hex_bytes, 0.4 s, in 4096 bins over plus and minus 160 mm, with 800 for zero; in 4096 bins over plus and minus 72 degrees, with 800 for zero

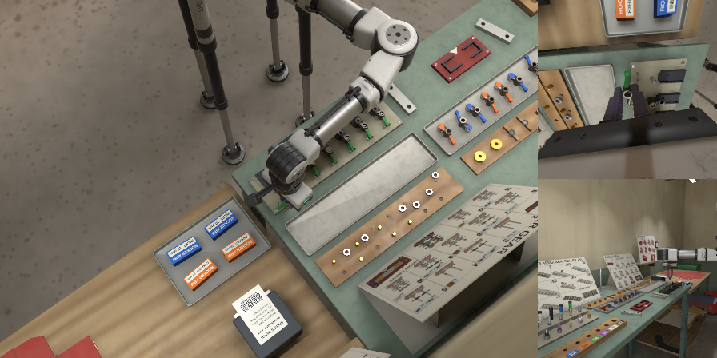R -26 1314 476, -1 100 1, -71 -1 70, 16. Base. Camera 2236, -5 93 37, 100 5 0

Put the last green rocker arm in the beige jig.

7BD8FA80C8088053F3E9F800800800
